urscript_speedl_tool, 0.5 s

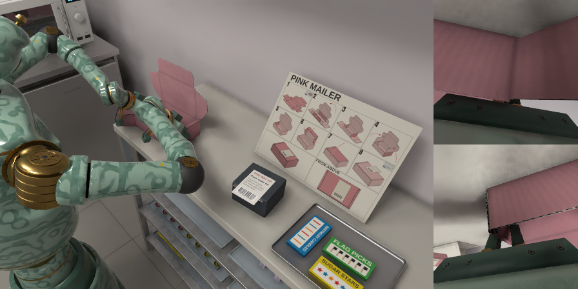R -120 735 931, 41 78 46, -71 -4 71, 18. L -262 743 1084, 51 70 50, -70 0 71, 2. Base. Camera 775, 0 65 76, 100 0 0

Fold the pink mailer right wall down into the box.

speedl(in_tool([0.000, 0.004, -0.003, -0.03, 0.00, 0.01]), a=5) # right
rq_move(181) # right
speedl(in_tool([0.000, -0.001, 0.000, 0.00, 0.00, 0.00]), a=5) # left
rq_move(255) # left
set_base([0.000, 0.000, 0.000])
